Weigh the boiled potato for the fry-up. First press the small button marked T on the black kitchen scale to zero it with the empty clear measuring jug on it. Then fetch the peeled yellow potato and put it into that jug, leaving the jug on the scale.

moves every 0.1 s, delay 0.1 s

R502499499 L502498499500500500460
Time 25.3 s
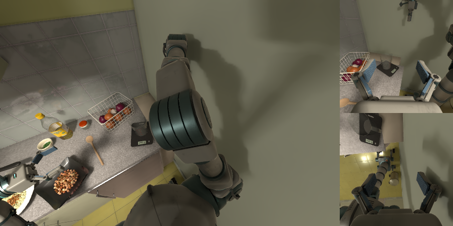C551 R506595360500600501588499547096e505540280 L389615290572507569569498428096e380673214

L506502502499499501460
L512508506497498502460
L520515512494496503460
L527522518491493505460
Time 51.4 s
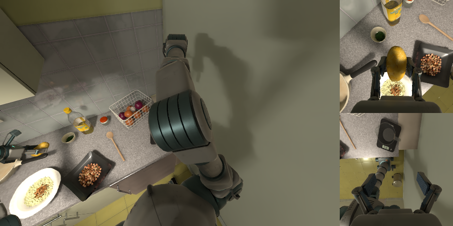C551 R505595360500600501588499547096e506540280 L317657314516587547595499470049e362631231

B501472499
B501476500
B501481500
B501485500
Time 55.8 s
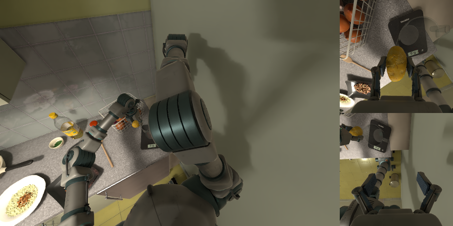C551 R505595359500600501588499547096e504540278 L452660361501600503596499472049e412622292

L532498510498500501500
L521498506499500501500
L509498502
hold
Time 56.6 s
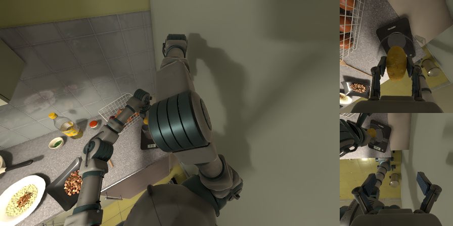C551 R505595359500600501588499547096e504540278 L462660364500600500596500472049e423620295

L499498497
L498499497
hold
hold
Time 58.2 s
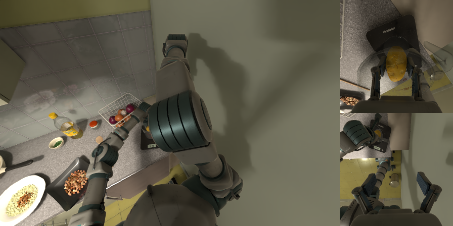C551 R505595359500600501588499547096e504540278 L463689365500600500596500472049e425634294

L500520498
L500515498
L500510498
L499508498
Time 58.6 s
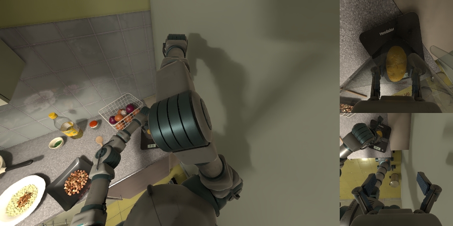C551 R505595359500600501588499547096e504540278 L463697364500600500596500472049e426637293

L499507498
L500503498
L500499498500500500510
L500498498500500500509
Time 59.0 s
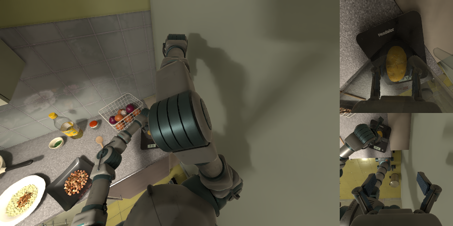C551 R505595359500600501588499547096e504540278 L463699365500600500596500472050e427638293

L499498498
hold
hold
hold
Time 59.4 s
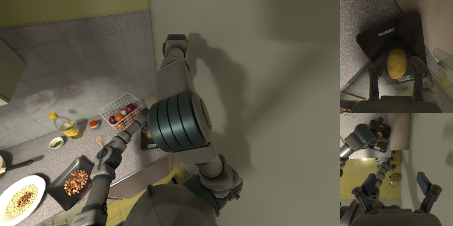C551 R505595359500600501588499547096e504540278 L462699365500600500596500472058e427638293

hold
L500489498
L500480498
L500471498
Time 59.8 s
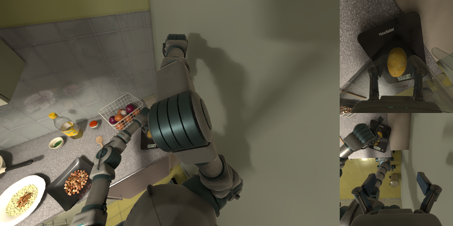C551 R505595359500600501588499547096e504540278 L463695365500600500596500472058e426637293

L499466498
L499463498e499487503
L499463498
L500463498
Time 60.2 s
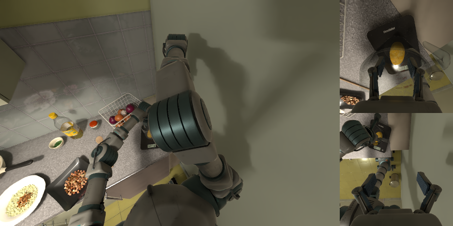C551 R505595359500600501588499547096e504540278 L462680365500600500596500472058e424631294

L500463498
L499461497
L499461495501500500538
L497467488505500499500
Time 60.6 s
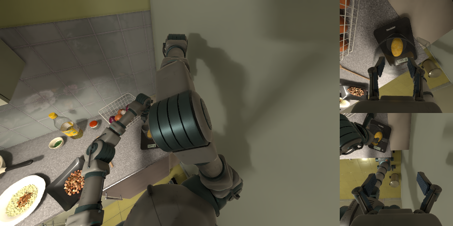C551 R505595359500600501588499547096e504540278 L462664364500600501596500472061e423622295

L494475479509500497500
L492483472513500495500
L491487469515500495500
L491490468515500495500
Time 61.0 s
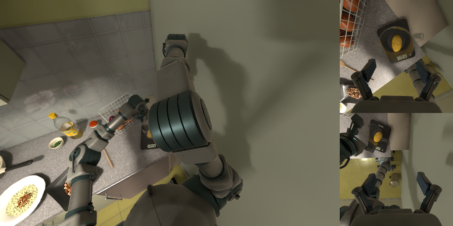C551 R505595359500600501588500547096e504540278 L459655354505598520596501472096e404625288

L492491469513500495500
L494493477510500496500
L497496485507500498500
L499498492
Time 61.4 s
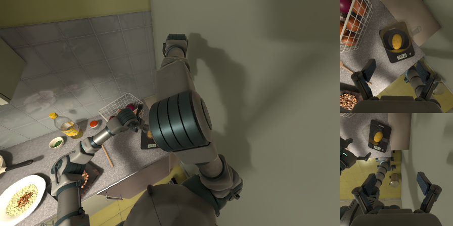C551 R506594360500600501588499547096e504540279 L457652345510593536596500473096e392629280

hold
hold
hold
hold
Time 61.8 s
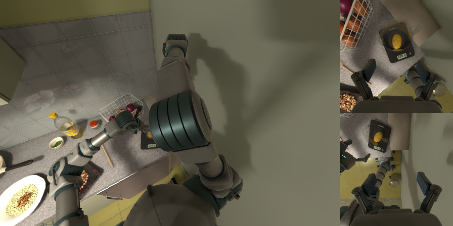C551 R505594360500600501588499547096e504540279 L457652344510593536596500473096e392630280

L501499499
hold
hold
L501498499
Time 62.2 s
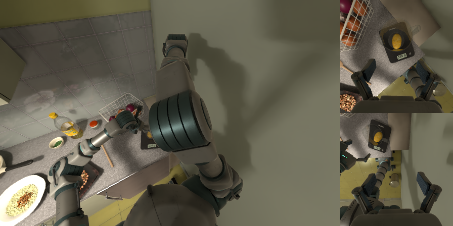C551 R505594360500600501588499547096e504540279 L457652344510593536596500473096e392630280

hold
hold
hold
hold
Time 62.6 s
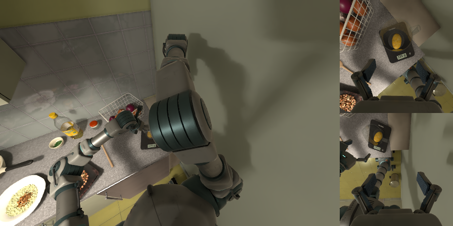C551 R505594360500600501588499547096e504540279 L457652344510593536596500473096e392630280

done
